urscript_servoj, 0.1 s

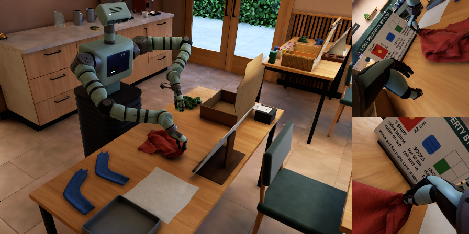R joints 62 30 -56 62 56 -59 53, 652 -132 67, 0 0 -100, 98 18 0, 0, tips 11 34 105, 19 42 105, 3 43 106. L joints 85 64 -102 124 47 -55 97, 449 143 132, 0 0 -100, -91 41 0, 43, tips 13 -12 104, 18 -67 105, 3 -67 105. Torso joints 253. Base. Camera 1300 -1157 968, -48 72 -50, 82 57 2
servoj([1.0752, 0.5239, -0.9720, 1.0755, 0.9752, -1.0299, 0.9249]) # right
rq_move(255) # right
set_thumb([0.011, 0.034, 0.105]) # right
set_index([0.019, 0.042, 0.105]) # right
set_middle([0.003, 0.043, 0.106]) # right
servoj([1.4897, 1.1174, -1.7735, 2.1614, 0.8217, -0.9643, 1.6885]) # left
rq_move(119) # left
set_thumb([0.013, -0.012, 0.104]) # left
set_index([0.018, -0.067, 0.105]) # left
set_middle([0.003, -0.067, 0.105]) # left
set_torso([0.253])
set_base([0.000, 0.000, 0.0000])

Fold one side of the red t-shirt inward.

rq_move(254) # right
set_thumb([0.018, 0.073, 0.083]) # right
set_index([0.014, 0.016, 0.091]) # right
set_middle([0.004, 0.030, 0.098]) # right
servoj([1.4937, 1.0902, -1.7705, 2.1566, 0.8259, -0.9607, 1.6715]) # left
rq_move(123) # left
set_middle([0.003, -0.066, 0.105]) # left
set_base([0.000, 0.000, 0.0001])
